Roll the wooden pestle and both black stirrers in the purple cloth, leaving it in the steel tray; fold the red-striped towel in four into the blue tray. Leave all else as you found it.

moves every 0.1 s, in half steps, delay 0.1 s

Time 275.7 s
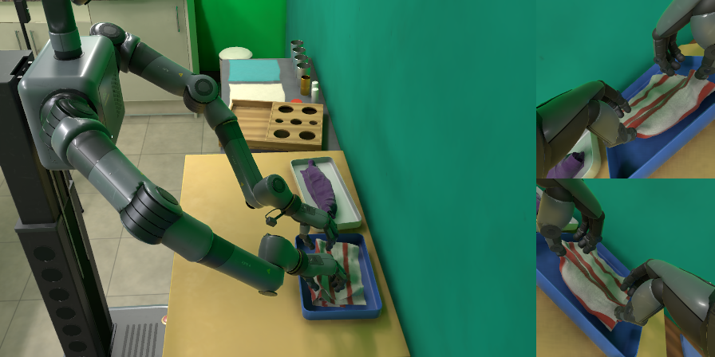C537 R545750473521598507594478527030t517523623i526570624m506570624r485570621e454652426 L545750507523597494404524514030t517476623i526430625m506430625r485430621e459668577

R447446469 L444444521502498502500e520446568
R430452459498502502500 L425452529502498504500e513450574
R420460454496502504500 L414460534502498504500
R420462452498504504500 L412464538504498504500
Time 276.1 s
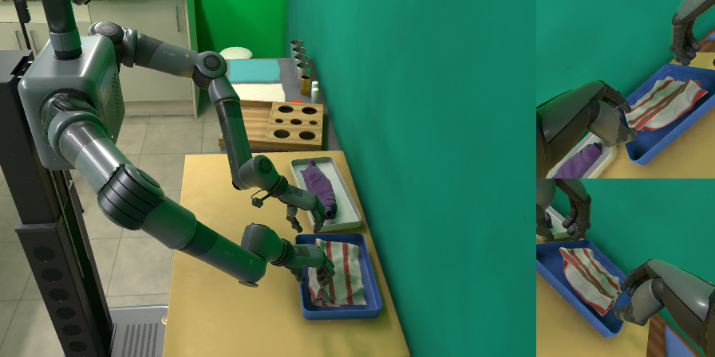C537 R534738466520598506594479526030t517523623i526570624m506570624r485570621e447637418 L534738512522597495403523513030t517476623i526430625m506430625r485430621e464657592

R418462452498502504500 L410466540503498506500e494468564
R420462452498502504500 L412468538503496506500e493468554
R426464455498502504500 L418470534e492472545
R434470459498502504500 L427474531504498504500
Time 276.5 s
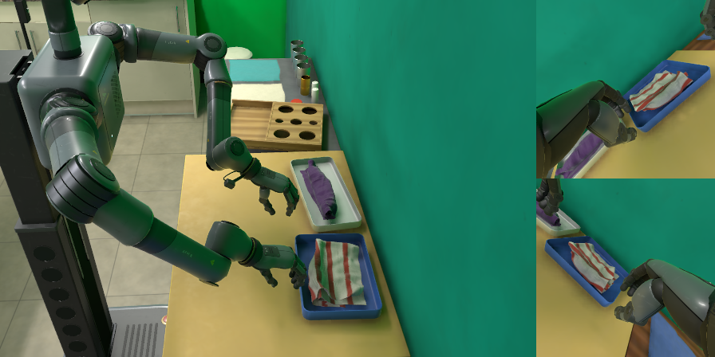C537 R516729456518598503595482524030t517523623i526570624m506570624r485570621e431627410 L514730520519598497403520511030t517476623i526430625m506430625r485430621e462650606

R451478471 L446482523
R469486483 L466490515
R489496491500500502500 L485498507
R500500496
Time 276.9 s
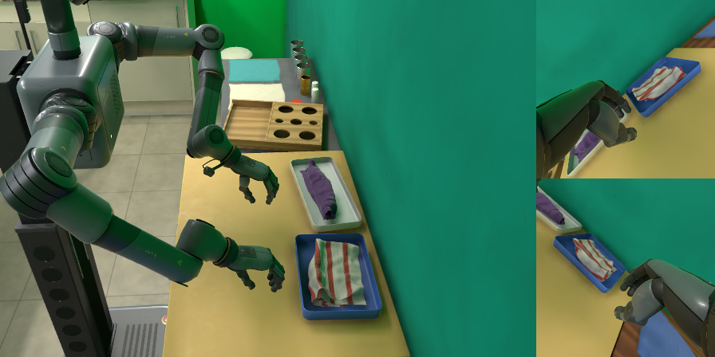C537 R505724449517599502596483523030t517523623i526570624m506570624r485570621e417622407 L502725526518598498402518510030t517476623i526430625m506430625r485430621e460646613

L502502500
hold
R500500502t500497500i500503500m500503500r500503500 L502500500t500503500i500497500m500497500r500497500
R511506509t500495500i500505500m500505500r500505500 L511504495t500505500i500495500m500495500r500495500
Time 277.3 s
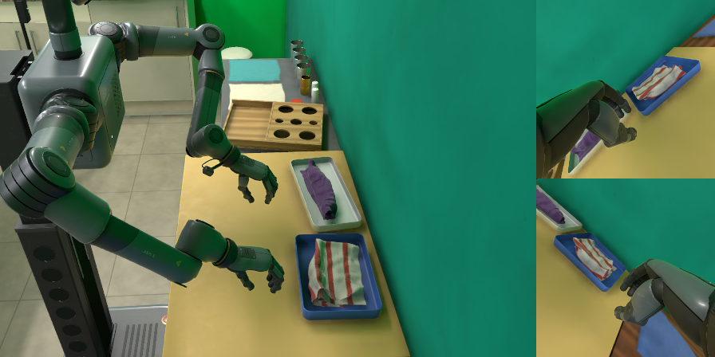C537 R505724448516599502596484523030t517523623i526570624m506570624r485570621e417622407 L502725526517598498402518510030t517476623i526430625m506430625r485430621e460646614

R526512519 L527512487
R551524531502498498500 L552524477498502498500e509512471
R570534543504496496500 L571532469e512518455
R578538550504496496500 L582536464498502498500e511526449
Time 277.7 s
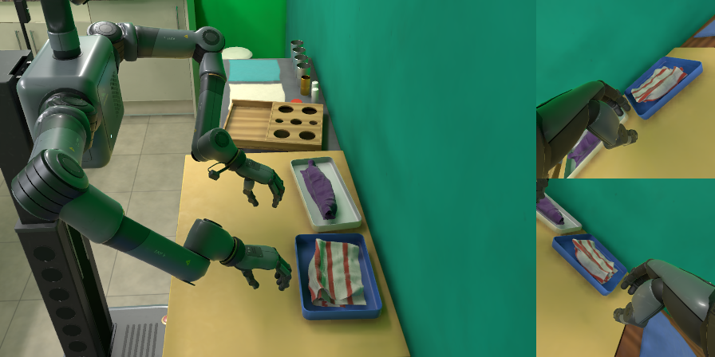C537 R510726453517599503596483524039t517519623i526575624m506575624r485575621e425624408 L508728523518598498402518510039t517481623i526425625m506425625r485425621e462648610

R579536552504496496500 L584538462496502496500e507532446
R577536552504496496500 L582538462496502496500e504532442
R577536554503496494500 L580538464496504496500e502534434
R574538549503498494500 L578540465496504496500
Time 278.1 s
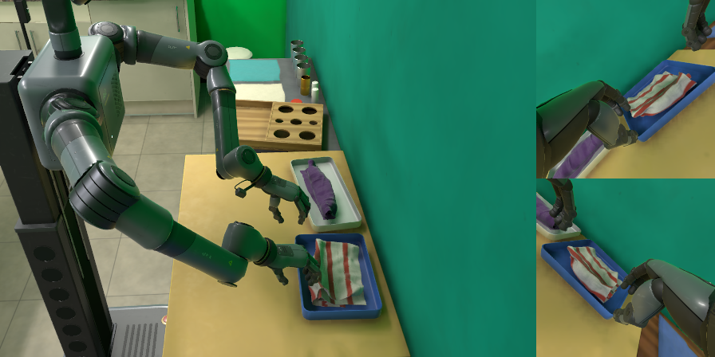C537 R528735464518598507594480526040t517518623i526575624m506575624r485575621e442635415 L526736514520598496403520512040t517481623i526425625m506425625r485425621e464654597

R568544545504498496500 L573544469496502496500
R551550531 L554550477
R531550517500498500500 L533552487498500500500
R515552508500500502500 L517556496498500502500
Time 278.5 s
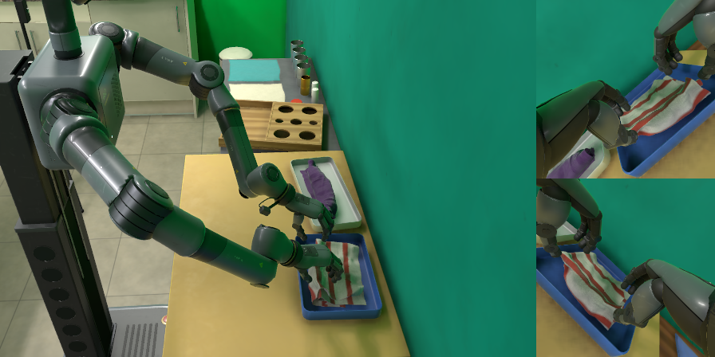C537 R543745474520597510593478528040t517518623i526575624m506575624r485575621e452649423 L542745507522597494403522513040t517481623i526425625m506425625r485425621e461664582

R508554503500500502500 L506556501498500502500
R504546500500500502500 L502550502500500502500
R502536498 L504540500500500502500
R502518498 L502522500
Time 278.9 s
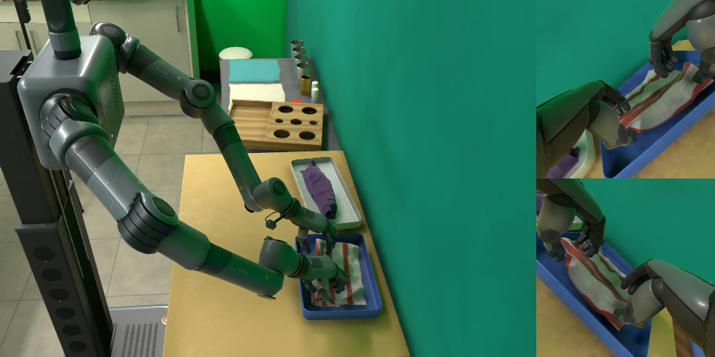C537 R545756475518598510594480528040t517518623i526575624m506575624r485575621e452662428 L544757507520598493403520513040t517481623i526425625m506425625r485425621e456673573

hold
hold
R498500502
L500500500
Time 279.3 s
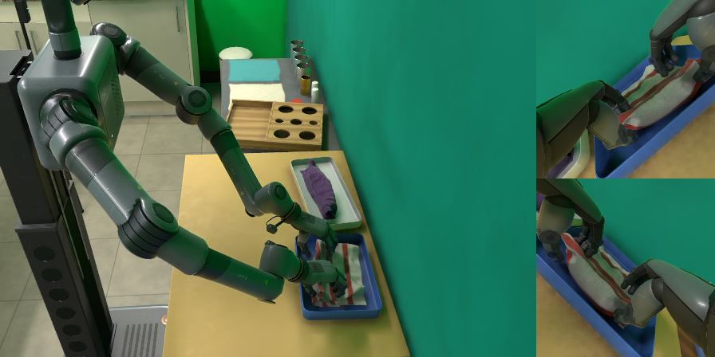C537 R546759475518598510594480528040t517518623i526575624m506575624r485575621e451665428 L544759507519598493403520513040t517481623i526425625m506425625r485425621e454675570

hold
hold
hold
Rt500505500i500496500m500496500r500496500 Lt500495500i499505500m500505500r500504500
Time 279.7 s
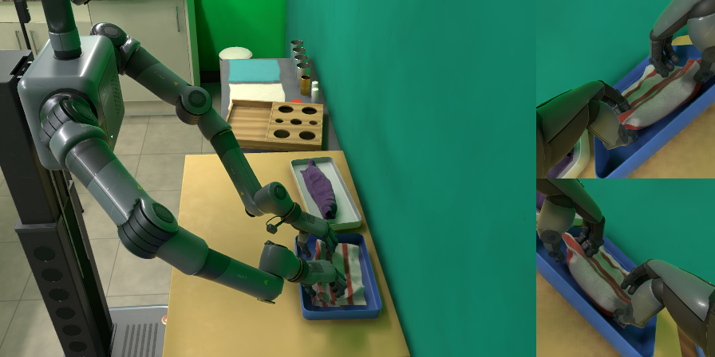C537 R545759475518598510594480528040t517518623i526575624m506575624r485575621e451666428 L544759506519598493403520513040t517481623i526425625m506425625r485425621e454676570

Rt500506500r500495500 Li499506500r500505500
Ri500496500m500496500 Lt500495500i499506500m500505500
Rt500504500i500496500m500496500r500495500 Lt500496500i499506500m500505500r500505500
Rt500504500i500496500m500496500r500495500 Lt500496500i499506500m500505500r500504500
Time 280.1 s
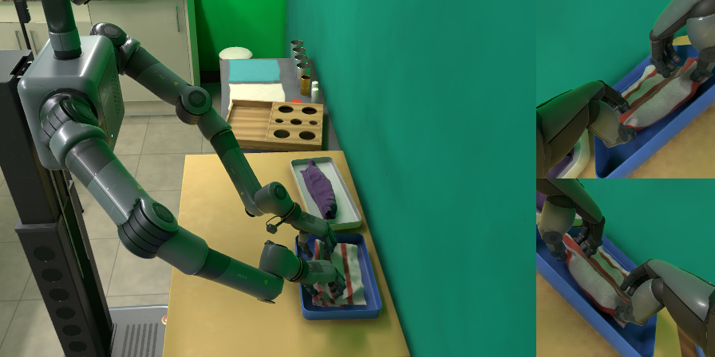C537 R546759475518598510594480528031t517524623i526571624m506571624r485570621e451666428 L544759507519598493403520513030t517476623i525431625m506430625r485430621e454676570

Ri500496500m500496500 Li499506500m500505500r500505500
Rt500504500i500496500m500496500r500495500 Lt500496500i499507500m500505500r500505500
Rt500504500i500496500m500496500r500495500 Lt500496500i499507500m500505500r500504500
Rt500504500i500496500m500496500r500495500 Lt500496500i499507499m500505500r500505500
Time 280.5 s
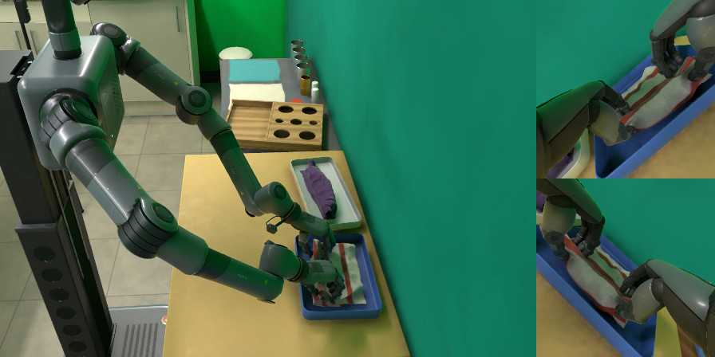C537 R546759475518598510594480528022t517528624i525566624m506566624r486565621e451666428 L544759507519598493403520513019t517472623i525438625m506436625r486436621e454676570

Rt500504500i500496500m500496500r500495500 Lt500496500i499507499m500506500r500505500
Rt500504500i500496500m500496500r500495500 Lt500496500i499507500m500506500
Rt500504500i500496500m500496500r500495500 Lt500496500m500506500r500505500
Rt500504500i500496500m500495500r500495500 Lt500495500i499507499m500506500r500505500
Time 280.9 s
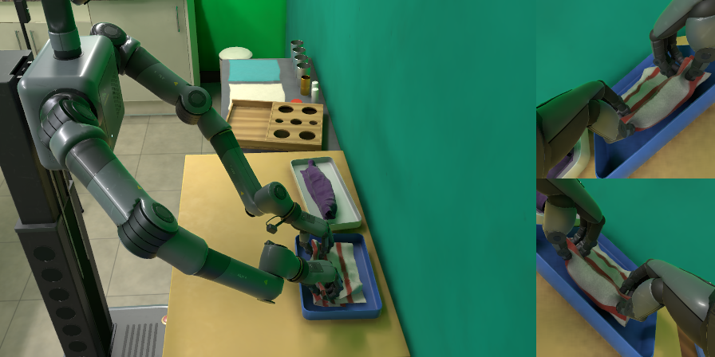C537 R545759475518598510594480528013t517532624i525562624m506561624r486559621e451666428 L544759506519598493403520513008t517468624i524446626m506442625r486441621e454675570

Rt500504500i500496500m500495500r500495500 Lt500495500m500506499r500505500
Rt500505500i500496500m500495500r500495500 Lt500494500m500506500r500505500
Rt500505500i500496500m500495500r500495500 Lt500493500m500506500r500505500
Rt500505500i500495500m500495500r500495500 Lt500496499m500502499r501506500
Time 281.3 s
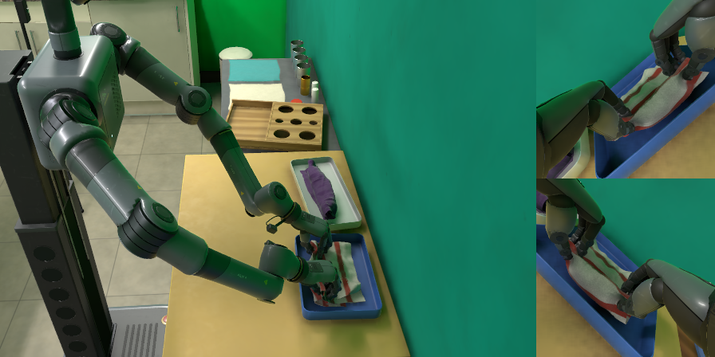C537 R545759475518598510594480528003t517537624i524557625m506556625r487553621e451666428 L544759506519598493403520513002t516467625i524449625m506448626r487447621e454675570

Rt500506500i500495500m500494500r500495500 Lt501489497i499507498m500503498
Rt500507499i499494499m500494499 Lt502483495i499510496m500505497
Rt500503499i499493499m500493499 Lt502481494i499511495m500506497r500502500
Ri499492498m500496498
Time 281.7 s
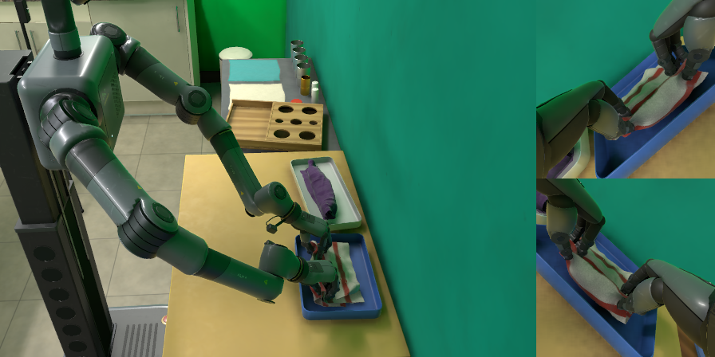C537 R545759475518598510594480528001t516537625i524555626m506553626r487548621e451666428 L544759507519598493403520513000t516465625i524449625m506448625r487451621e454675570

Rt501512497i500494498m500495498
Rt502518495i499493497m500495497
Rt502522493i499492496m500493496
Rt502521493m500493496
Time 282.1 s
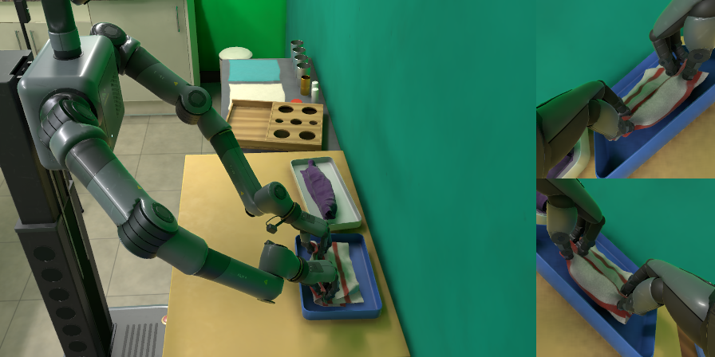C537 R545759475518598510594480528001t516536625i524554626m506553626r487547621e451666428 L544759506519598493403520513000t516465624i524448625m506448625r487452621e454675570

hold
hold
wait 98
R500498500 L500498500e508492503
Re512486499 Le513494509
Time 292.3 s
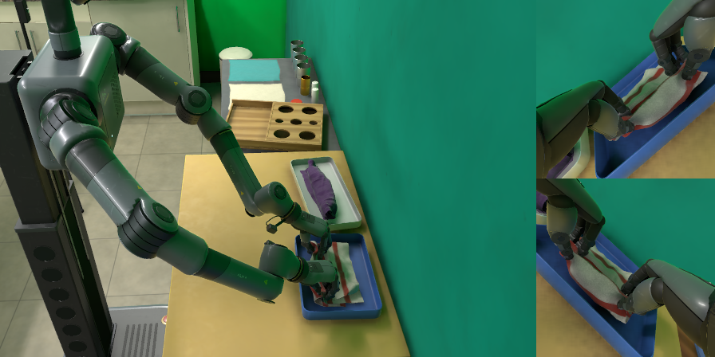C537 R545759475518598510594480528000t516537625i524555625m506553626r487547621e451666428 L544759506519598493403520513000t516465624i524448625m506448625r487452621e454675570

R502498500e514484497 Le516500518
R502498500e513490493 L502498500i499512496e518504522
R500500502500500502500e509492493 Le520506524
Re509492493 Le518508524
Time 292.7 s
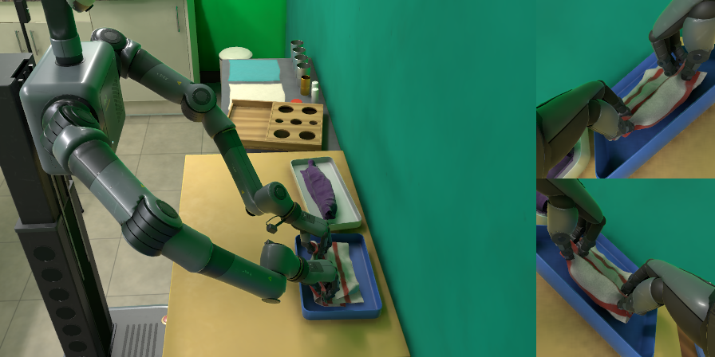C537 R546759475518598510594480528000t516537625i524555625m506554626r487547621e453663428 L545759507519598493403520513000t516465624i524448625m506448625r487452621e457675573

Re507494495 Le516508522
Re507496495 L500498500e514510519
Re504496496 Le512510517
Re502498496 L500500500e511508513
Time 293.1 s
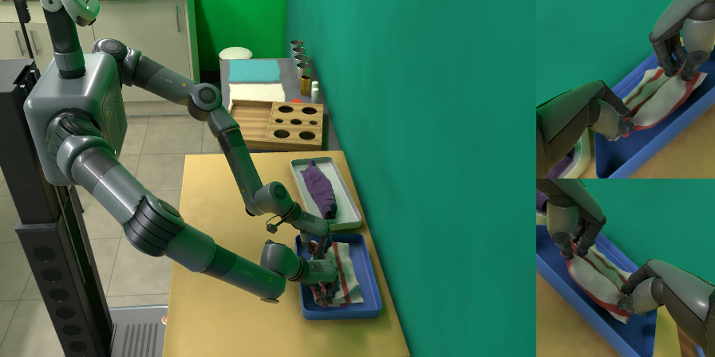C537 R546759475518598510594480528000t516537625i524555625m506554626r487547621e455662426 L545759507519598493403520513000t516465625i524449625m506449625r487452621e460677578

Re502500498 Le507506509
R500502500e502500500 Le503506506
hold
R500500500
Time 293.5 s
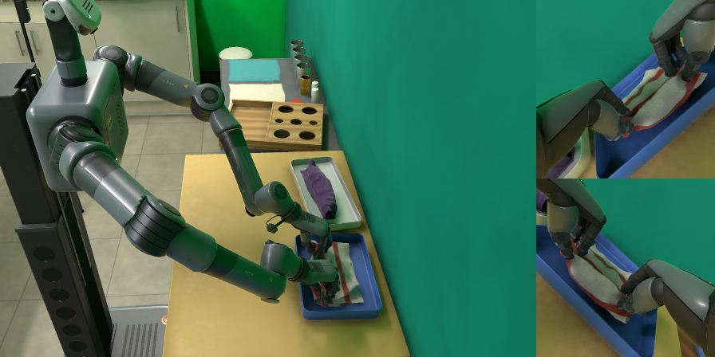C537 R546759475518598510594480528000t516537625i524555625m506554626r487547621e456662426 L545759507519598493403520513000t516465625i524449625m506449625r487452621e462679580

hold
hold
hold
R500508502 L500510500
R502516500 L502518500
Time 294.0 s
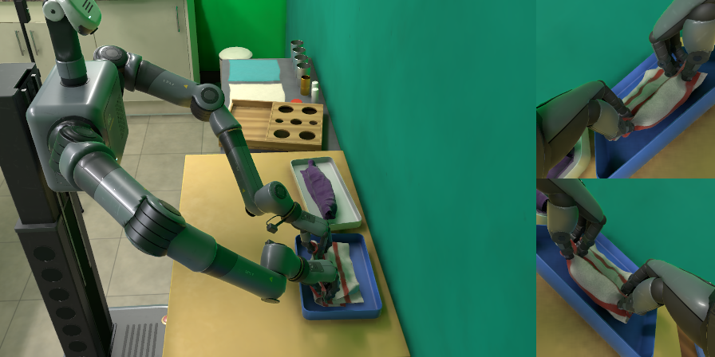C537 R546759475518598510594480528000t516537625i524555625m506554626r487547621e456662426 L545759507519598493403520513000t516465625i524449625m506449625r487452621e462679580

R502520500 L502520500
R502520500 L502520500
L502518500500500500500
R502512500500498500500
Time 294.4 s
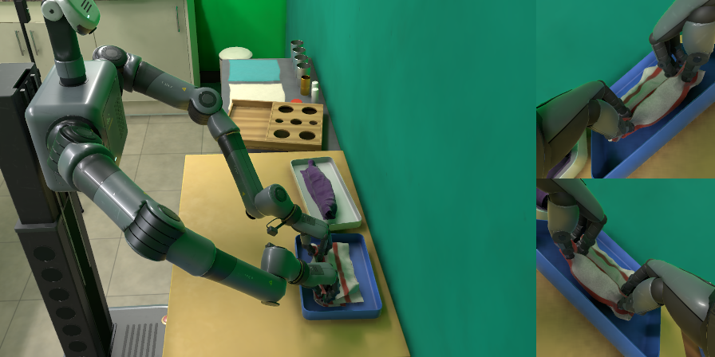C537 R546761475518598510594480528000t516537625i524555625m506554626r487547621e456666426 L545761507520598493403521513000t516465625i524449625m506449625r487453621e461681579

L502518500
R502512498
R502512498
R512512499500500500500 L512516501500500500500
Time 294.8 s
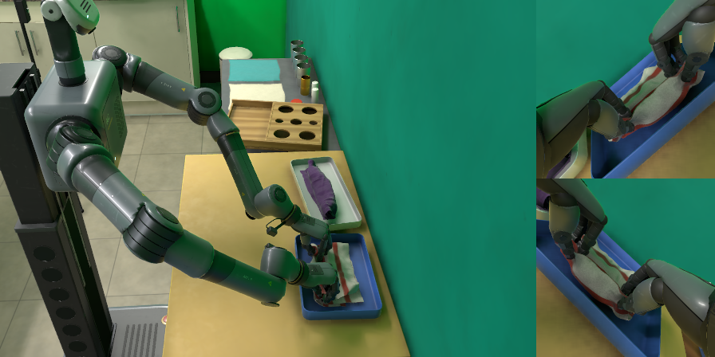C537 R546761475519598510594479529000t516537625i524555625m506554626r487547621e455667426 L545761506520598493403521513000t516465625i524449625m506449625r487453621e461681578

R524512500500500498500 L522516502500500498500
R532512501500500498500 L530516503500500498500
R538512502500500496500 L536516505500500498500
R540512502500500496500 L538516506498500496500
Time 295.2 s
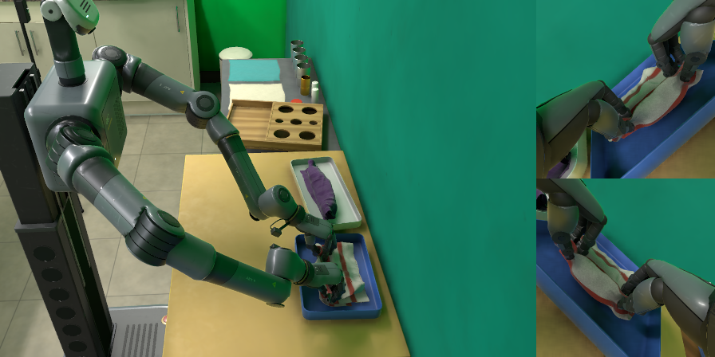C537 R551761475521597510593477528000t516537625i524555625m506554626r487547621e455670427 L549761507522597494404523514000t516465625i524449625m506449625r487453621e460683576

R538510502500500496500 L537516508500500496500
R534512501500500496500 L533518507500500496500e480522456
R530512501500500496500 L528516505500498496500e480520458
L518516504e483518470
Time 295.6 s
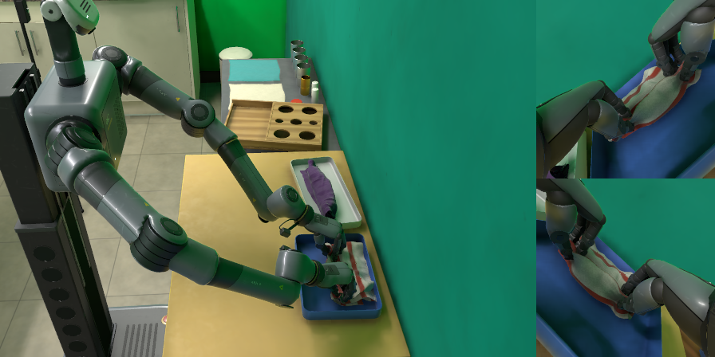C537 R558761476525596511592473528000t516537625i524555625m506554626r487547621e456678431 L556761507526596494405526514000t516465624i524449625m506449625r487453621e457686568

R508512499
hold
hold
R502496498500502496500 L500502502501500494500
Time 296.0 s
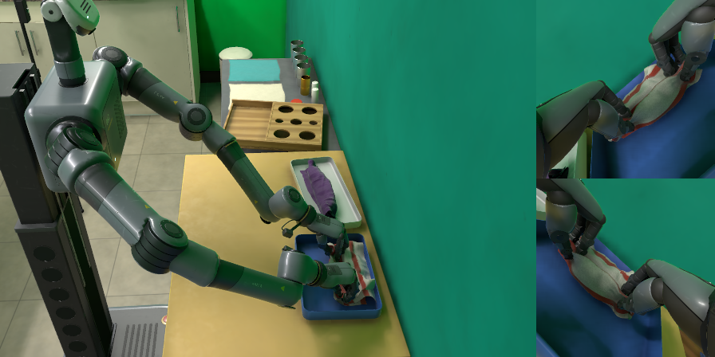C537 R559761476526596511592472528000t516537625i524555625m506554626r487547621e456680432 L557761507527596494405527514000t516465624i524449625m506449625r487453621e456687565

R500480498499500488500 L498486502501500488500
R498458500500500482500 L496464502500500482500
R488446501502500478500 L488446501500500478500
R472452499502500476500e459504464 L474452497502500476500e516470542
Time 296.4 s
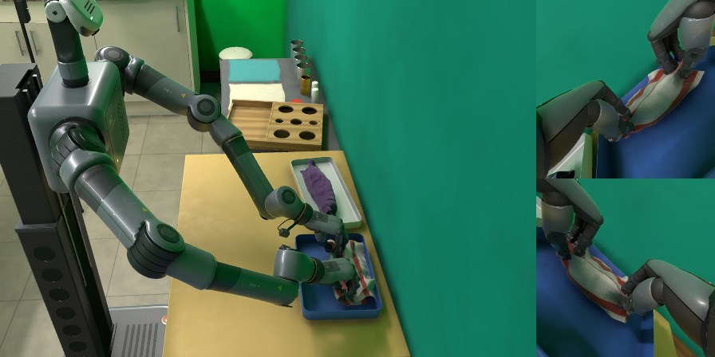C537 R560755476535593511589463528000t516538625i524555625m506554626r487547621e453678428 L557756508536593495408537514000t516465624i524449625m506449625r487453621e460683573

R460472496502500476500e453512465 L462472496502500476500
R458498496502500482500 L456500496502500482500
R458524498501500490500 L458522496501500492500
R464532499500500500500 L466534499500500502500
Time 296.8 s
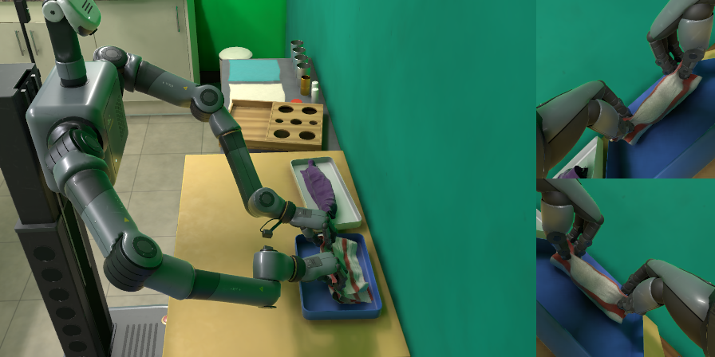C537 R551751475549587512582450527000t516538625i524555625m506554626r487547621e444680421 L549752507550587495415550514000t516465624i524449625m506449625r487453621e462680581

R470534499499500508500 L470536499499500508500
R476530498499500510500 L476530500499500510500
R482526500501498510500 L482524498499500510500
R490516499 L490516499
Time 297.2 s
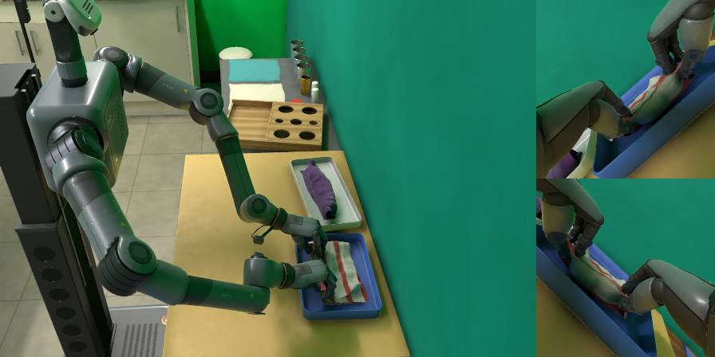C537 R545758475544589512585454527000t516538625i524555625m506554626r487547621e441682419 L543759506545589495412546514000t516465624i524449625m506449625r487453621e461683582

R498504500500500502500
hold
hold
R500498502 L500498500
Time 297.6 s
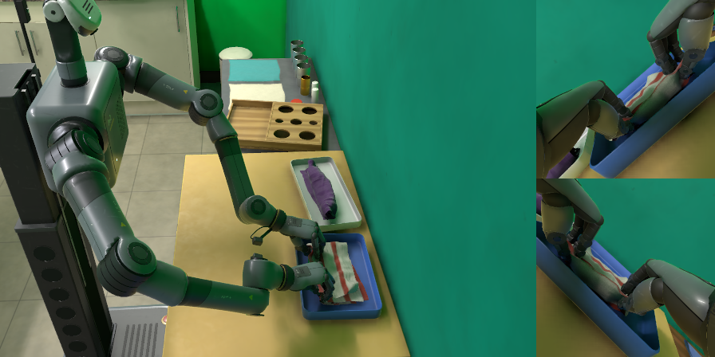C537 R545759475543590512585456528000t516538625i524555625m506554626r487547621e440682419 L542760506544590495411544514000t516465624i524449625m506449625r487453621e460684582

R502496500t502514495i500494497m500496497r500504501 L502496500t502487496i500506498m500501499r500496501
R502496500t501498499i501507500m500510500r499516501 L504496500t501502499i501489502m500489500r499484501
R502496500t500482500i502517500m500523501r498526500 L504496500t500515499i502478500m500480500r497472502e502490498
R502496502t500478500i502522500m500519500r498525500 L502496500t500519500i502477501m500478500r498476499
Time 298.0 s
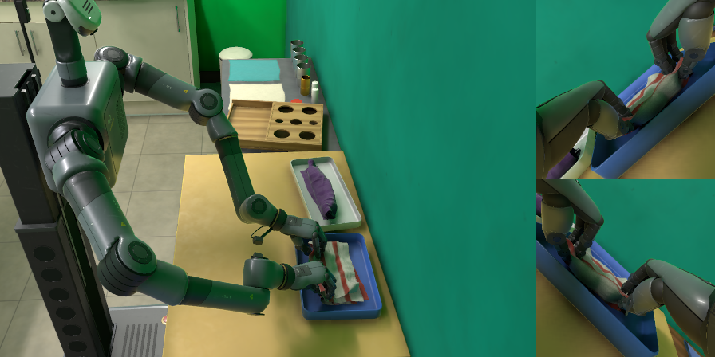C537 R545758475543590512585456528003t517538624i524558625m506558626r487556622e441682419 L543759506544590495411544514004t517465624i524446626m506444625r487444622e460684582

R502496500t500480499i502516499m500511498r499515499 L500494500t500517500i502481498r499485499
R498488500t500490499i501508499m500506498r499507499 L498484500i501490498m500491500r499494498
R494474499t500497499 L494470499
R490456499m500503500r500502500 L488452499
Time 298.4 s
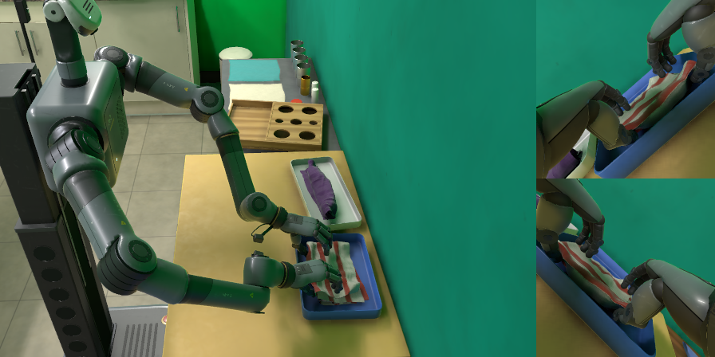C537 R545756475542590512585456528043t517517624i526577624m506575625r485576621e441681419 L543757506544590495411544514043t517483624i526424625m506424625r485424621e461682582

R486444499 L484440502r500499500e513458531
R478444494 L473440511500500502500e514452538
R469448489500500502500 L460444520500500504500e509454549
R452452475497500506500 L442452537501500508500e504454563
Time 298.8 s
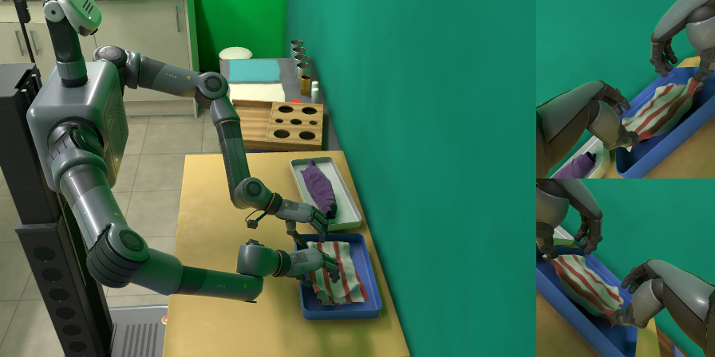C537 R541745474542590512586456528044t517517623i526577624m506577625r485577621e439671415 L538744508543590495411544514045t517484624i526423625m506423625r485423621e464673589

R435456462497500510500 L427460551501500510500e497456574
R426460455499502512500 L418464558501500512500e490456577
R420464452497502514500 L416464560503500512500e485458575
R420464452497500514500 L416466560503500514500e479460572
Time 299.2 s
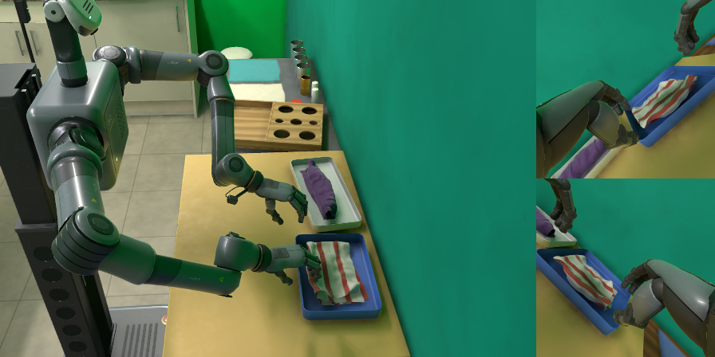C537 R526736465536593510589463527044t517517623i526577624m506577625r485577621e429655408 L521736519536593495408537514045t517484624i526423625m506423625r485423621e463664605

R422464452497500514500 L418466560501498514500e473462572
R426468455497502514500 L422468557501498512500e472464564
R434472457499502512500 L427472553501500512500e468464557
R453480469499500508500 L446480539501500510500
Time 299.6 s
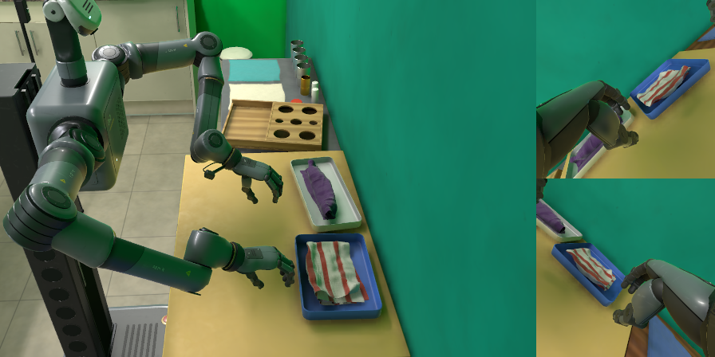C537 R509728455527596507592472527044t517517623i526577624m506577625r485577621e414639406 L504728532528596496405528513045t517484624i526423625m506423625r485423621e458655620

R472488479497500506500 L470488523
R487496489 L487496511
L498502504502500502500
L500502500
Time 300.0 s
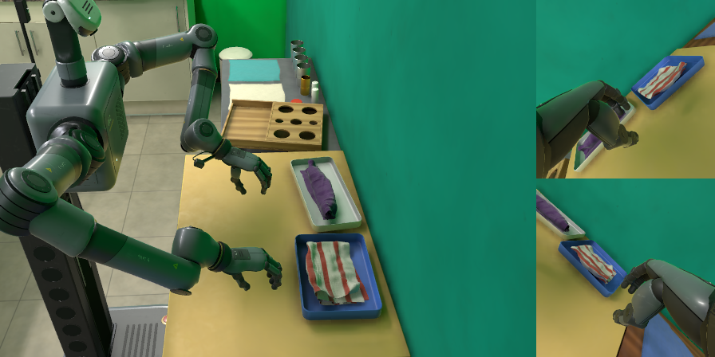C537 R503726451524597506593475527044t517517623i526577624m506577625r485577621e407633408 L497726537525597496404525513045t517484624i526423625m506423625r485423621e454652627

R502500498
hold
hold
hold
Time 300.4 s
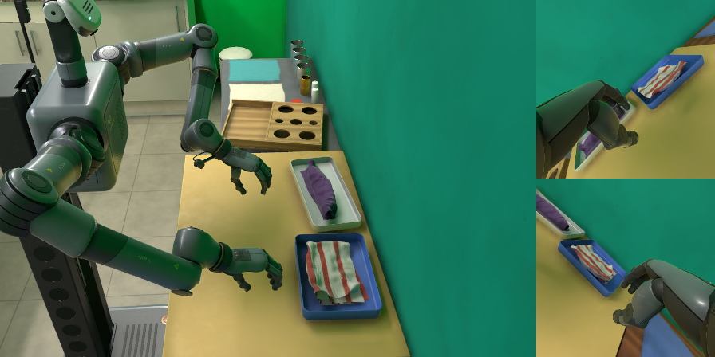C537 R504726451524597506593476527044t517517623i526577624m506577625r485577621e408633408 L497726537524597497404524513045t517484624i526423625m506423625r485423621e454651627

hold
hold
hold
hold
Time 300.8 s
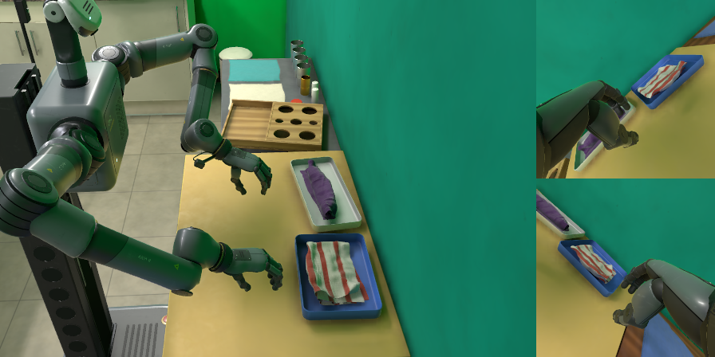C537 R504726451524597506593476527044t517517623i526577624m506577625r485577621e408633408 L497726537524597497404524513045t517484624i526423625m506423625r485423621e454651627

hold
hold
